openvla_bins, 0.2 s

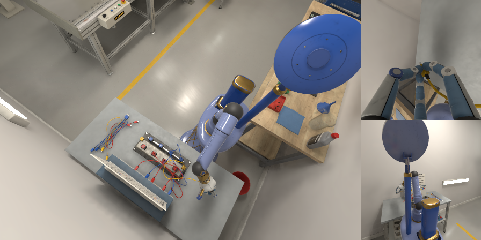R 186 424 984, 37 72 59, -42 -44 80, 3, tips 0 -4 143, 13 5 146, -11 4 146. Base. Camera 1315, 7 -38 -92

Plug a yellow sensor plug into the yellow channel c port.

121 100 108 119 154 150 6 128 128 128 128 128 128 128 128 128 128 128 128
